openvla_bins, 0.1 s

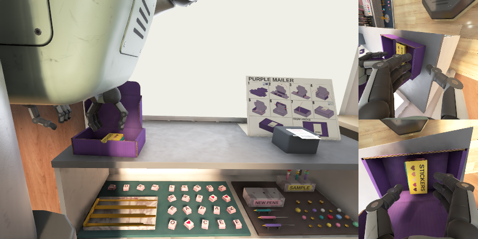R -252 21 687, -3 96 28, -100 -4 3, 66, tips 0 -43 145, 23 41 146, 0 41 147, -23 41 147. L -406 5 640, 57 78 25, -82 56 12, 31, tips 0 25 145, 23 -23 146, 0 -23 146, -23 -23 146. Base. Camera 1029, 4 -96 -28

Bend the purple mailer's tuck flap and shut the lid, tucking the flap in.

128 120 123 131 118 125 128 128 130 128 128 126 128 128 126 128 128 126 128 128 131 134 128 129 136 68 128 130 128 128 126 128 128 126 128 128 126 128 128 128 128
